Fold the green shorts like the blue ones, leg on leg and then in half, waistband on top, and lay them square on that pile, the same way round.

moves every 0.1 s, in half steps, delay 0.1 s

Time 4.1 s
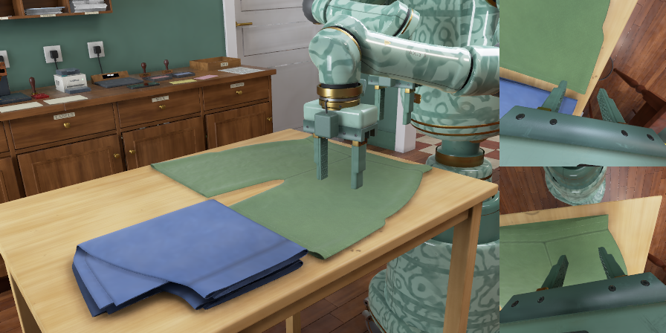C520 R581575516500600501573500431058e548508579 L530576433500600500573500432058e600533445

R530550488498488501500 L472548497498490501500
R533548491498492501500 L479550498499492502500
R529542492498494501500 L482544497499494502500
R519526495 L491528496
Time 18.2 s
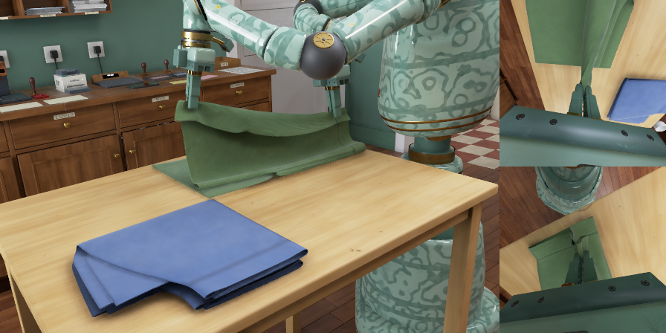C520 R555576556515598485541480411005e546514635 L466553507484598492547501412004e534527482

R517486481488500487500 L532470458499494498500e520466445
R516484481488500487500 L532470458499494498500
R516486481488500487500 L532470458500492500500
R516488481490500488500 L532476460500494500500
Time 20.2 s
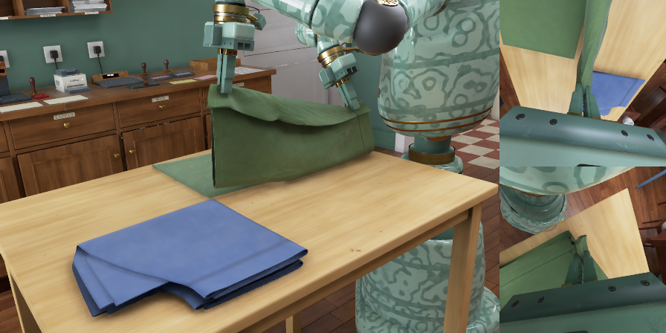C520 R564571544535587465532454417005e549524635 L484543482485598490557500418004e552513456

hold
R502500501
hold
hold
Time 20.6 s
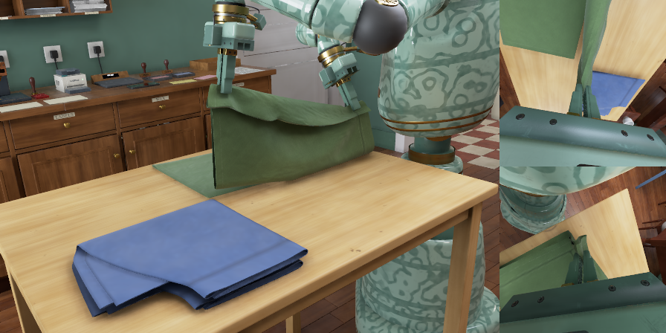C520 R564571544535587465532454417005e549524635 L484543482485598490557500418004e552513456

hold
hold
hold
hold
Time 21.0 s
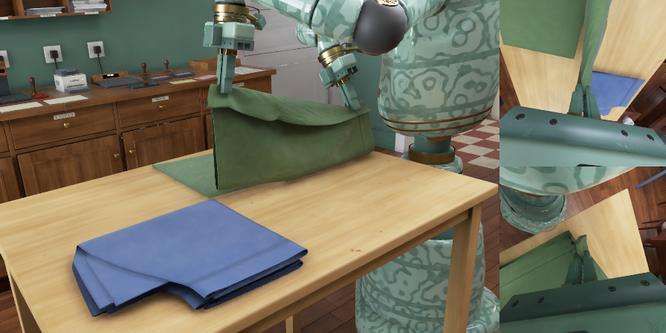C520 R564571544535587465532454417005e549524635 L484543482485598490557500418004e552513456

hold
hold
hold
L501500502
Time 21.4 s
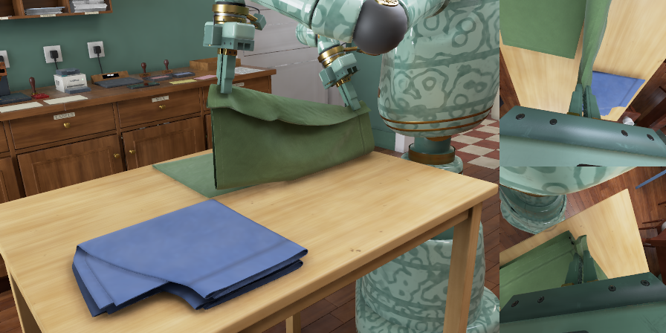C520 R564571544535587465532454417005e549524635 L484543482485598490557500418004e552513456

R497504505 L494508510499502498500
R494508510 L487518520
R491512513501502502500 L480524526500502500500e480528524
R491512513 L481524528500504500500
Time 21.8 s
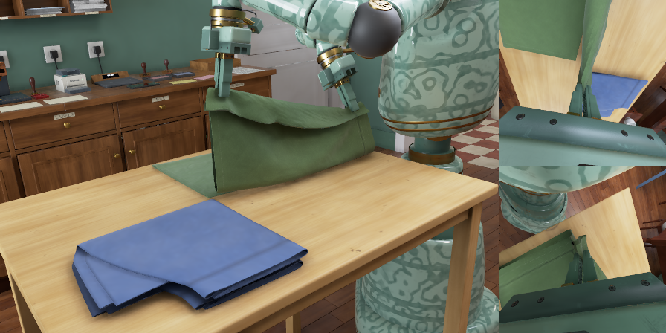C520 R562573546534587465532455417005e549525637 L481547487486599490555500417004e549517459

R493514512501502502500 L481526528500504500500
R491514513501502502500 L479528529500504500500
R490514515501502504500 L479532529501504502500
R490516515 L479532529501504502500
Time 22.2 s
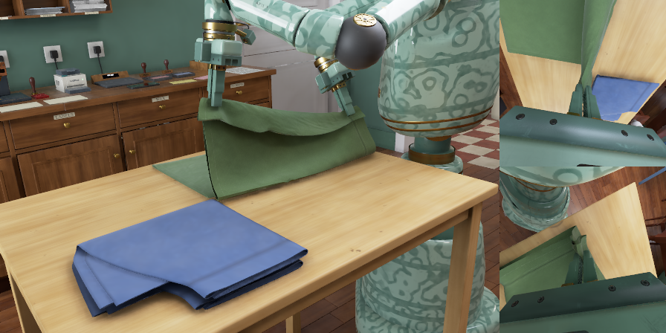C520 R560576549531588465532456416005e549526639 L477553493486599491553500415004e545522464

R490516515502500501500e505510511 L481532530500504500500
R490516515502500501500 L479532531498504501500
R490514515501502504500 L479532531499504502500
R490514515501502504500 L479530531499506504500
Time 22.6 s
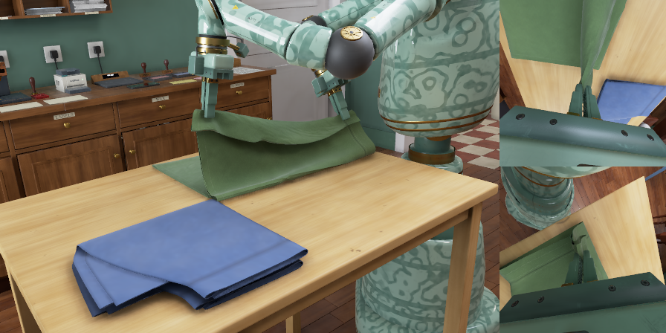C520 R558579552530589466532457416005e550527642 L473560498485599491551499414004e542527471

R492514515 L479530531497506505500
R490516515502502501500 L479530529497504505500e491530534
R490516515 L479532529497504505500
R490514515501502504500 L479532531497504505500
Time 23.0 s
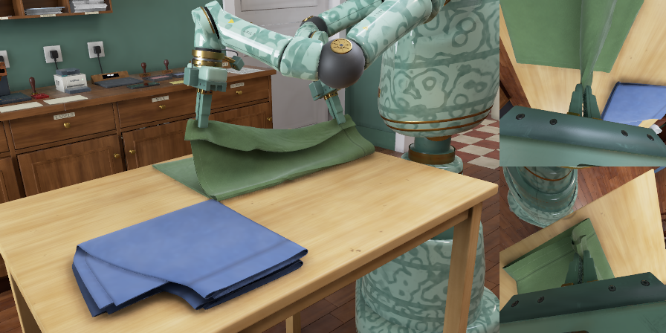C520 R556582555528590467532459415005e550528644 L468567504482598490548499412004e540533478

R491514513501502504500 L479530531493504506500
R492516515 L479530531491504507500
R490516515502502501500 L479530529490502507500
R490516515 L479532531490502507500
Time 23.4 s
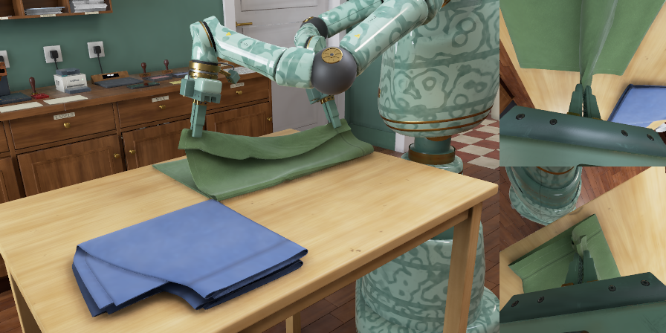C520 R554586558526591468532460414005e551528646 L464573511478596485546496411004e538536485

R490514515503502503500 L479532529490502507500
R490514515 L479530529490502507500
R491514513501502504500 L481528528489502505500
R491514513 L483526528491502505500
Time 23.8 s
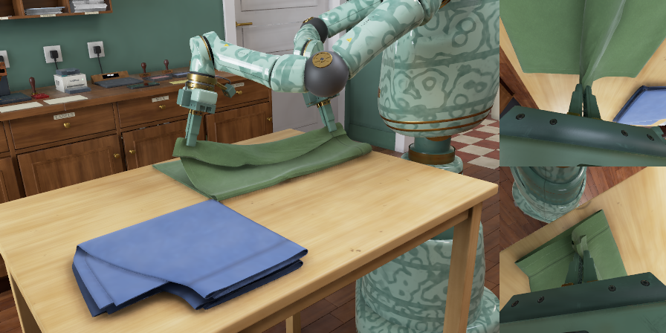C520 R551589561524592469531462413005e551529648 L459581517474594477545490411004e535538493

R491512513 L482526526491502507500
R491512513502502501500 L482526526491502507500
R493514512 L482526526491502507500
R491514513503502503500 L482526526491502507500
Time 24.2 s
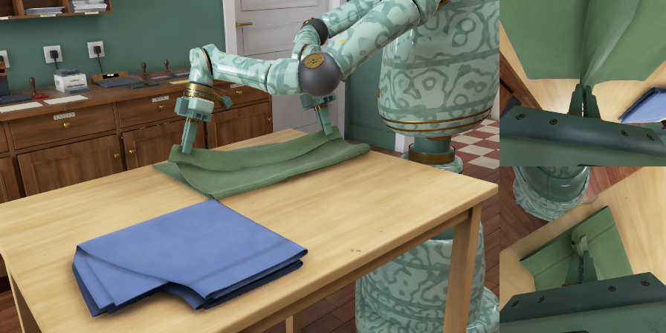C520 R549593564523593470531464412005e552529650 L455587523470591471544487411004e533539500

R491514513 L480528526491502507500
R490512515501502504500 L479528529491502507500
R490514515 L479530531490502507500
R492514515502502501500 L481528528491502507500
